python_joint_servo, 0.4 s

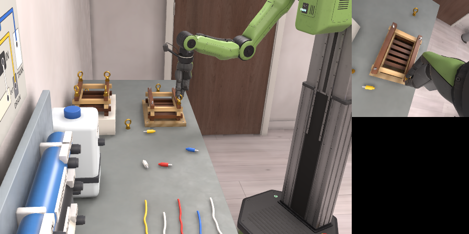R joints 34 2 73 -107 125, 596 -179 126, 35 46 -81, -47 -67 -58, 5, tips 15 34 126, 21 53 126, 2 56 127, -10 40 66. Torso joints 871. Base. Camera 1398 1190 784, -45 -78 -43, -87 48 5
arm.servo_j([0.595, 0.042, 1.278, -1.871, 2.175])
arm.gripper.move(0.005)
arm.move_thumb(0.015, 0.034, 0.126)
arm.move_index(0.021, 0.053, 0.126)
arm.move_middle(0.002, 0.056, 0.127)
arm.move_ring(-0.010, 0.040, 0.066)
torso.move(0.871)
base.move(0.000, 0.000, 0.000)

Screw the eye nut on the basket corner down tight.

arm.servo_j([0.572, 0.009, 1.315, -1.891, 2.746])
arm.gripper.move(0.000)
arm.move_thumb(0.014, 0.058, 0.115)
arm.move_index(0.021, 0.049, 0.125)
arm.move_middle(0.004, 0.049, 0.124)
